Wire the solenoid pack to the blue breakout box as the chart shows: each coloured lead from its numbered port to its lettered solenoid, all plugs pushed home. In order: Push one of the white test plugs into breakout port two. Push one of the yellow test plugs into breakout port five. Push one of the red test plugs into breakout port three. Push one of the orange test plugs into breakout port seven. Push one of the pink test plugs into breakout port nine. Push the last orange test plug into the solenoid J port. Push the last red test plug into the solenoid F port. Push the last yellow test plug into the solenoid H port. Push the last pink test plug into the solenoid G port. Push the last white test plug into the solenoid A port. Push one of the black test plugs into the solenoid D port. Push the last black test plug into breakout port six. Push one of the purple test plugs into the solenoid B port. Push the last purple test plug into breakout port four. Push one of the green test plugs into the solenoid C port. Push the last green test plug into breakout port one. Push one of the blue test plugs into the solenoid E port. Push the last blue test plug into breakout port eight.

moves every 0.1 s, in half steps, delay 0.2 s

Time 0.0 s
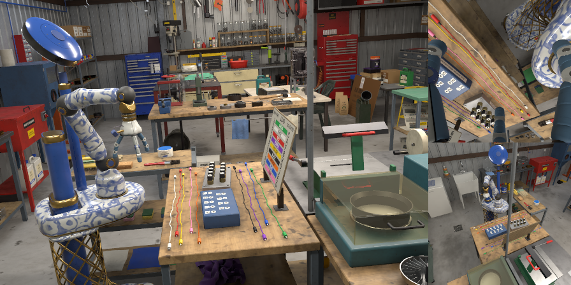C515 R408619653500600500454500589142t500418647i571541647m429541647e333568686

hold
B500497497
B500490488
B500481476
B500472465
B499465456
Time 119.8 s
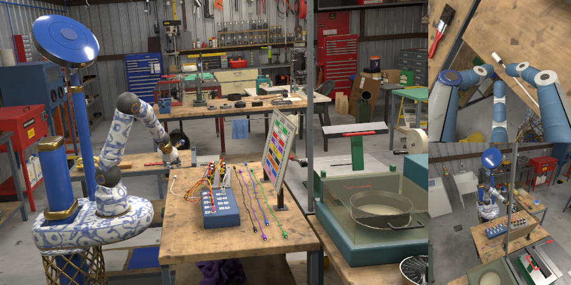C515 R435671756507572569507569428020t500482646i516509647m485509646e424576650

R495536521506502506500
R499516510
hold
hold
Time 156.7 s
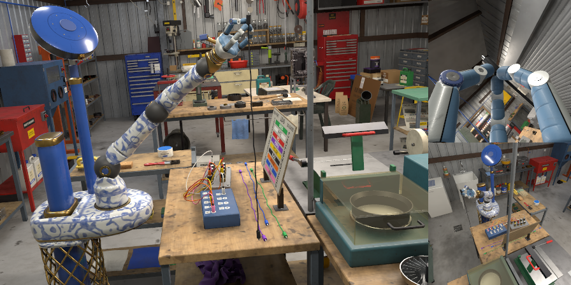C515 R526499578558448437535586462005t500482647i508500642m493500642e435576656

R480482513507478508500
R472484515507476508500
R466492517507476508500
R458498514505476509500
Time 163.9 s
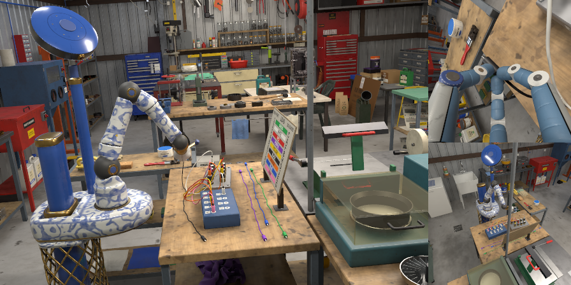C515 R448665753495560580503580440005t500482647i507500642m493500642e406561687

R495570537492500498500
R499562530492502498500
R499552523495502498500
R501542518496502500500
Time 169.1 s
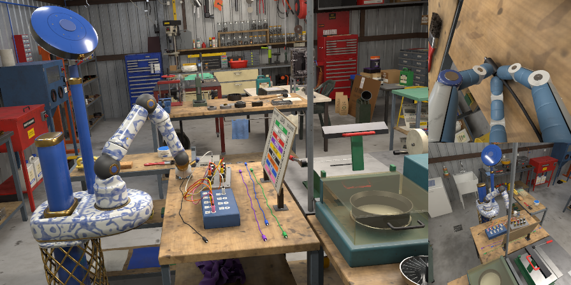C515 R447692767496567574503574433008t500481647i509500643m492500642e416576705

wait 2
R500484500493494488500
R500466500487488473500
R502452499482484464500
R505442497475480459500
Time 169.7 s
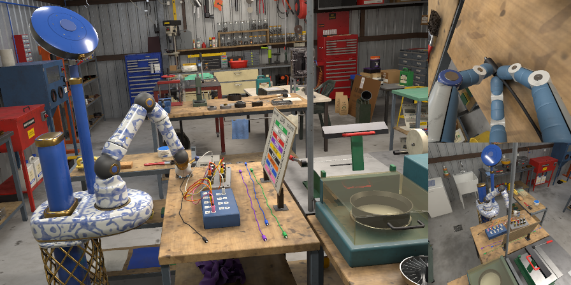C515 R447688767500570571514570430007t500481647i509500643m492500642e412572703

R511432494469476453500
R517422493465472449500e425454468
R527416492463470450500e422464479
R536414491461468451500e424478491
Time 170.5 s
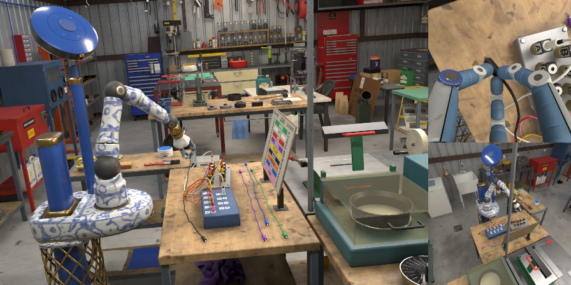C515 R457657762530587539572506431007t500481647i509500643m492500642e385558695

R571426472447470463500e455536564
R574436473447468465500e469546572
R580452472443470467500e486556578
R589472471444472469500e504566582
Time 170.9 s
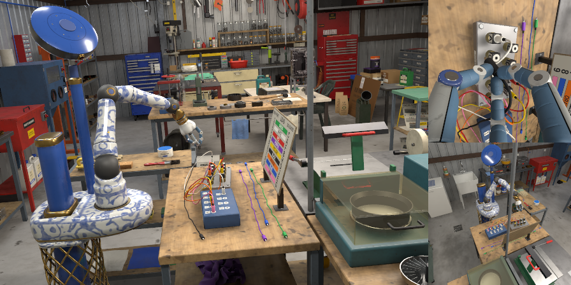C515 R474639755551585514582458461007t500481647i509500643m492500642e373565709

R594514476455478477500e526574580
R589552483469486485500e546568563
R562572488484492491500e543550540
R535578492494496497500e529536527
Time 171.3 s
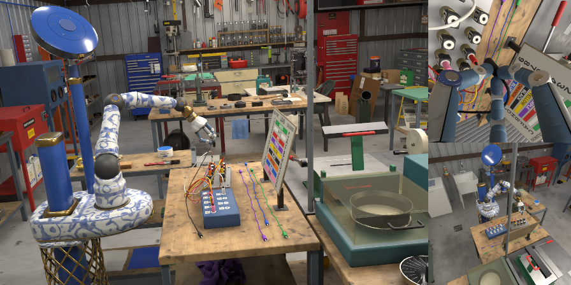C515 R494640749563577497577437493007t500481647i509500643m492500642e379579724

R514566497e517526518
R504552500
R501528497
R499508498
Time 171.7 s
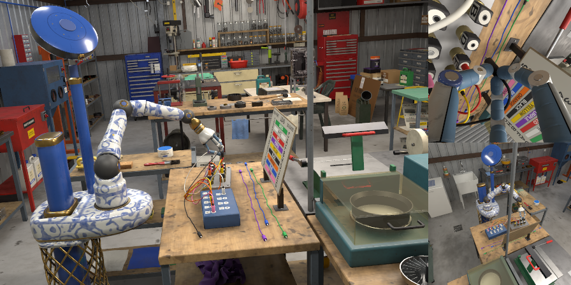C515 R499655749565576495576435496007t500481647i509500643m492500642e383586729

hold
hold
hold
hold
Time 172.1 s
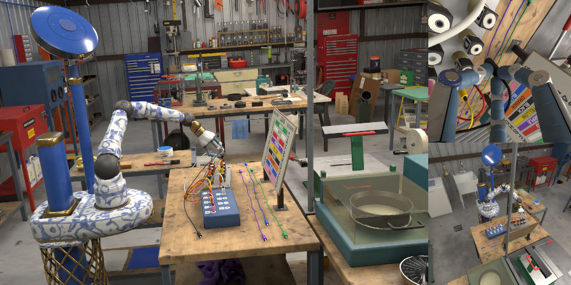C515 R499656748565576496576435496007t500481647i509500643m492500642e383586729

R496510497
R494522497
R496524497
R499520498499500498500
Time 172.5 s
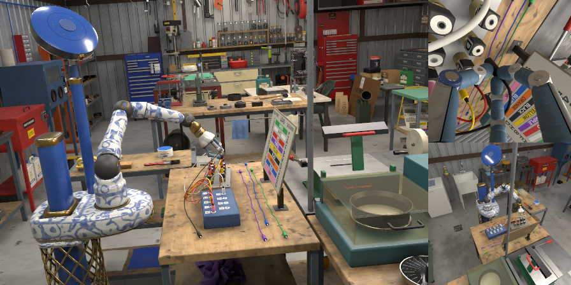C515 R498658748565576496576435496007t500481647i509500643m492500642e383586729

R500516500
R500512500
R500508500
R497508499
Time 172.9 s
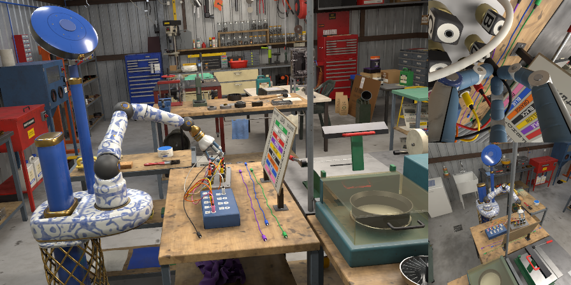C515 R498661748565576495576435496007t500481647i508500643m492500642e383588730

hold
R500506500
hold
hold
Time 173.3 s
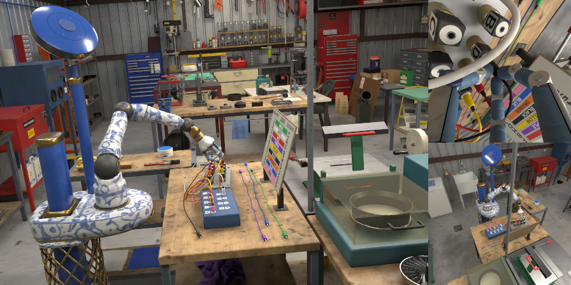C515 R498662748565575495575434496007t500482647i508500643m492500642e383588730

R500510500
R500516500
R497520499
R498522501
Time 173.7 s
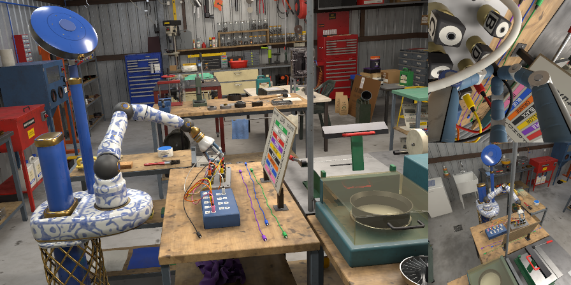C515 R498663748566575495575434496007t500482647i508501643m492501642e383588731

R500524500
R498522501
hold
R503520501
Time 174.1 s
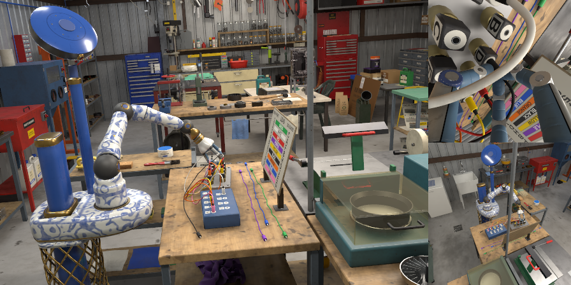C515 R497664748566575496575434496008t500482647i508504643m492504643e383589731

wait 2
R507506501i509505503m490506504
R509494500i511506504m489507505
R507490501i512507504m487508505
R500488500i506504503m493504503
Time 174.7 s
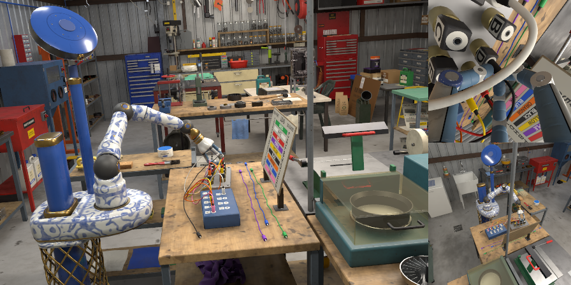C515 R498665748565575495575434496011t500482647i510505644m490505644e383589731

R487474501i500501500m498501501
R475454500i497499499
R463432500501502502500m501499500
R455418497503506501500m502499499
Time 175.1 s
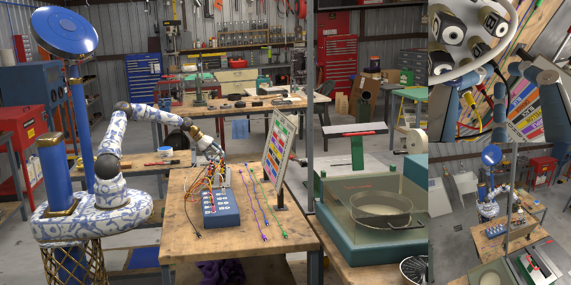C515 R495658748565576495576435496024t500482647i518510647m481511648e380586729

R449412490510516501500m502499499
R448416481520528503500m502499499e445482483
R463446470530542504500m502499499e458502498
R480482461537550505500e478510505
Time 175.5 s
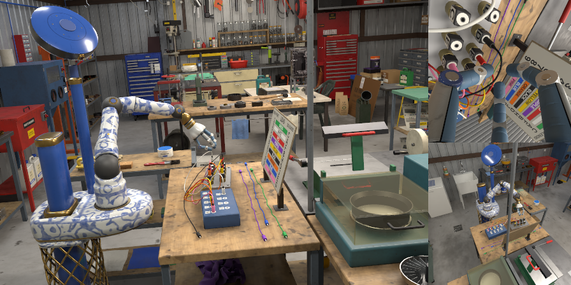C515 R486642747564577495575436486022t500482647i516510646m483510647e372580725

R494504453538554502500e490510508
R501510449538556499500e494512510
R504510445537556496500e493516513
R504506441534556491500e492518514
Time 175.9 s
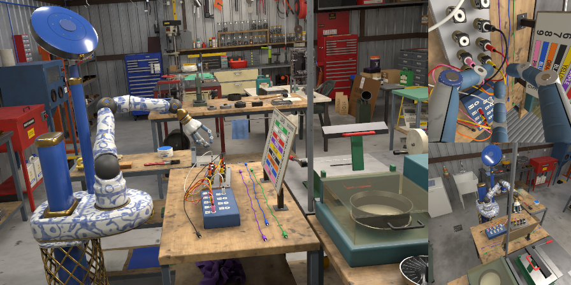C515 R482638736560579494560450438021t500482647i516510646m484509646e365581725

R504496436532558487500e488524516
R506490433530558484500e489530522
R505486426526558481500e491538525
R504484420523558480500e495542528
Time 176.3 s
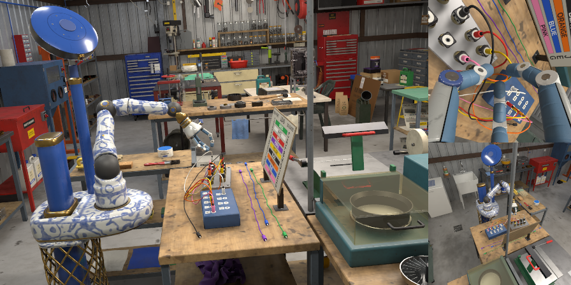C515 R483638724563577488527464411021t500482647i516510646m484509646e364584727

R503484409522558478500
R502488401520558478500
R499494391518558479500
R498498385515558478500
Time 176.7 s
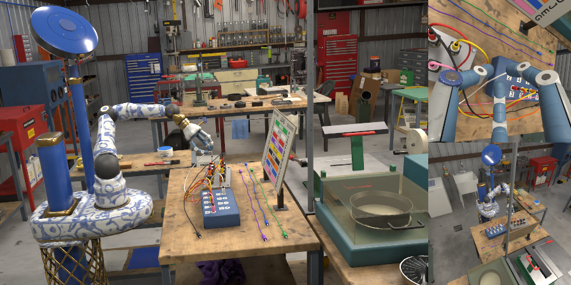C515 R484634702566570472476485404021t500482647i516510646m484509646e363594734

R498504380512554480500
R496512377513550482500
R492518379513548482500e556514506
R489522381513546482500
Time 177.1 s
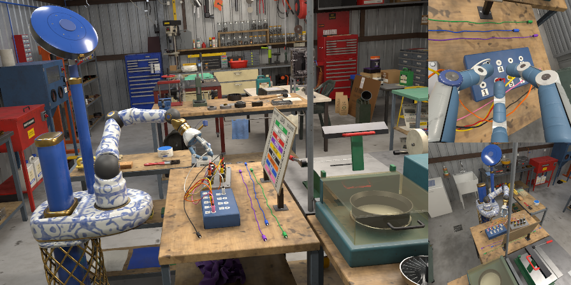C515 R484635676561565454438503421021t500482647i516510646m484509646e372600738

R486526384513546482500
R484532383516548480500
R481536387519550476500
R476540394521552472500
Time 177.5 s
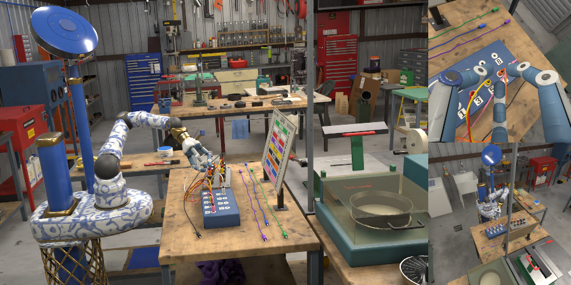C515 R481640649552562442417522449021t500482647i516510646m484509646e386602737

R470542413524552469500
R468544429527550467500
R467544448528546464500
R467544461529544461500
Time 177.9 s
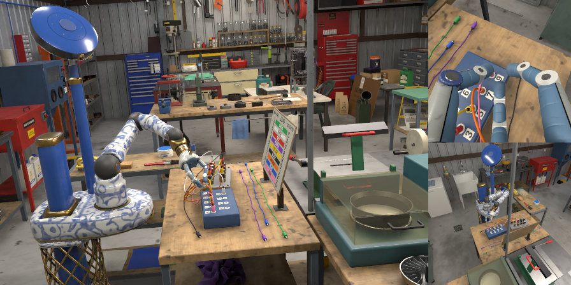C515 R476648631543563435412545485021t500482647i516510646m484509646e397603735

R467548473529544461500e521502493
R466554480529544461500e520504491
R470568482529542461500e527506492
R476578481528538464500e541524491
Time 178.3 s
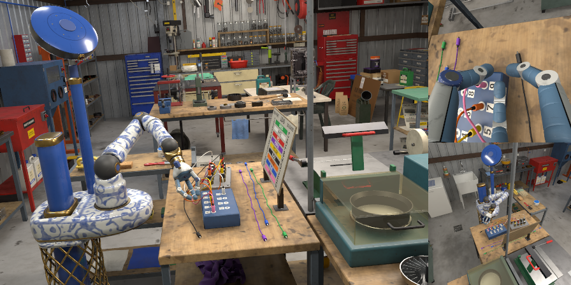C515 R468660622540565436435570530021t500482647i516510646m484509646e405603732

R488580479521528472500e553552493
R498574480514516481500e554570495
R501558481508508489500e544566496
R503542485504504495500e530552497
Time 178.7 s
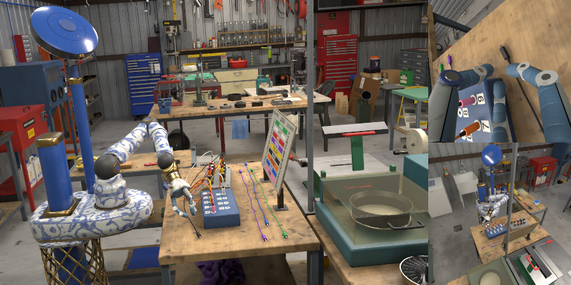C515 R465676618541567438459574553021t500482647i516510646m484509646e413609731

R504522491e519526494
Re506508499
R500500500
hold
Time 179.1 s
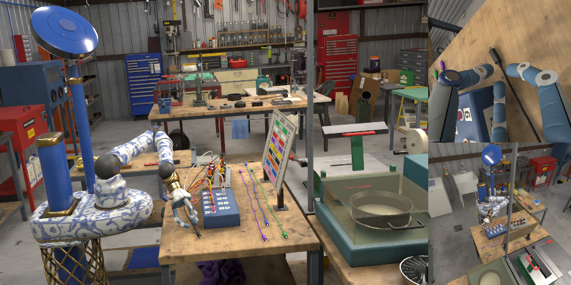C515 R465684615541567438463574556021t500482647i516510646m484509646e420620730

hold
R504502495500498500500
R508504489
R512508484
R513512482500498500500
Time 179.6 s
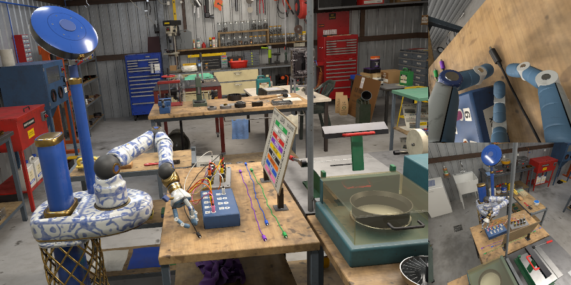C515 R466684615542567439462574556021t500482647i516510646m484509646e421621730

R514516481
R514518481500498500500
R513518486
R507516492500498500500
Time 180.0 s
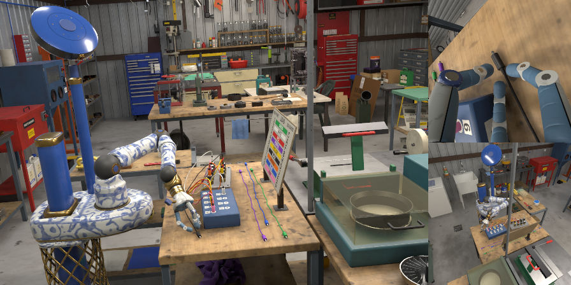C515 R468686611542567439462574555021t500482647i516510646m484509646e426625727

R503514494
R501514497
Ri501502501
Ri501504502m499505502
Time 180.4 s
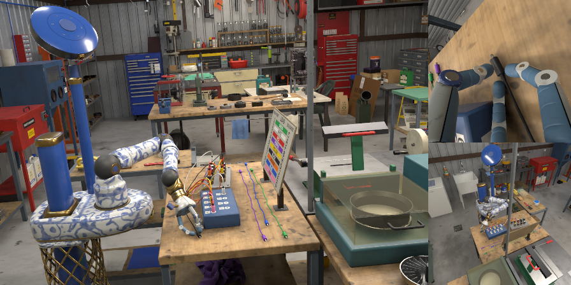C515 R470690609543567439461574554018t500482647i515507645m485506645e429630725

Ri501506503
Ri502507503m499507503
Ri489497499m512498499
Ri481494489m518495491
Ri482495489m516495491
Ri488499492m509500495
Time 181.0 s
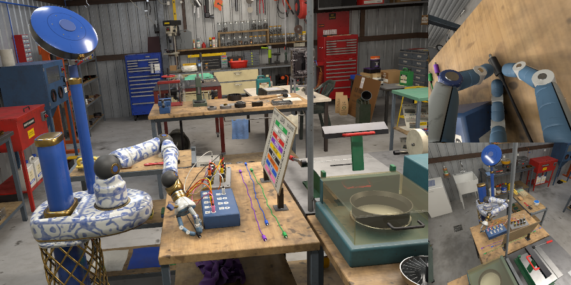C515 R470691609543567440461574555008t500482647i509502644m491502645e429630725

Rm509502496
Rm509502497
Rt500499500i489500495m508502497
hold
hold
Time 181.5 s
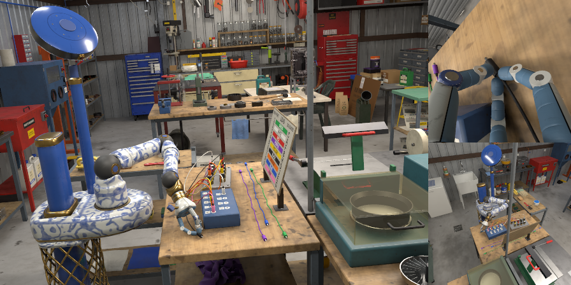C515 R470691609543567439461574555008t500482646i508502643m491502643e429631724

hold
Ri484494490m517495490
Rm517495489
hold
